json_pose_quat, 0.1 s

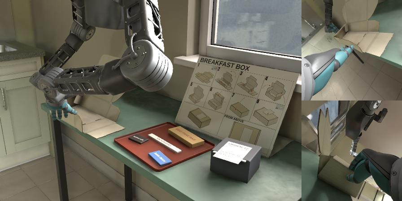R 159 -290 867, -12 82 -56, -9 56 83, 19, tips 15 30 125, 21 63 125, 7 66 126, -12 63 121. L 254 97 862, 2 7 -100, 24 97 7, 30, tips 59 -102 75, 27 -143 98, 4 -152 103, -17 -140 103. Base. Camera 508 1123 1330, -48 -81 -33, -86 51 0
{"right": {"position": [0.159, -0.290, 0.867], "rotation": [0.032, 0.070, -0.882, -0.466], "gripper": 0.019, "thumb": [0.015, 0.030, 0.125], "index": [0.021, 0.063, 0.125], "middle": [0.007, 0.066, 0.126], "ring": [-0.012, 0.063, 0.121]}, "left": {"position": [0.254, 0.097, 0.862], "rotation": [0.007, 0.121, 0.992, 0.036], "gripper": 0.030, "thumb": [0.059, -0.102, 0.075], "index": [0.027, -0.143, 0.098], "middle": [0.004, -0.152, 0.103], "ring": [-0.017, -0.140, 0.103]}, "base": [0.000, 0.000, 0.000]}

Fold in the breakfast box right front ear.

{"right": {"position": [0.155, -0.287, 0.855], "rotation": [0.035, 0.067, -0.889, -0.452], "gripper": 0.004, "index": [0.021, 0.055, 0.123], "middle": [0.005, 0.040, 0.113], "ring": [-0.012, 0.064, 0.122]}, "left": {"position": [0.251, 0.099, 0.860], "rotation": [0.008, 0.119, 0.992, 0.038], "thumb": [0.056, -0.103, 0.075], "index": [0.027, -0.143, 0.097], "middle": [0.004, -0.154, 0.102], "ring": [-0.017, -0.145, 0.097]}}
